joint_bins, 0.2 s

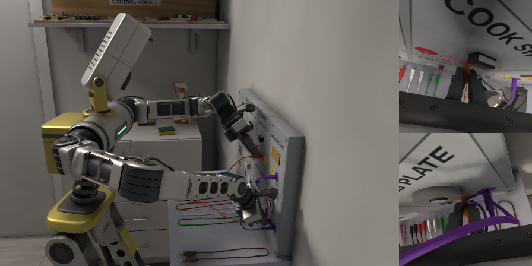R joints 97 39 -114 91 -91 29 -131, 579 -102 87, 47 47 -75, 21 -88 -42, 11. L joints 88 26 -71 100 59 -83 91, 546 32 246, 62 -22 -76, 20 -89 42, 11. Torso joints 420. Base. Camera 493 -1059 685, -11 94 -32, 99 12 1

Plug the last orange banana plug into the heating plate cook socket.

124 123 132 117 137 130 117 0 127 126 129 119 129 132 122 0 128 128 128 128
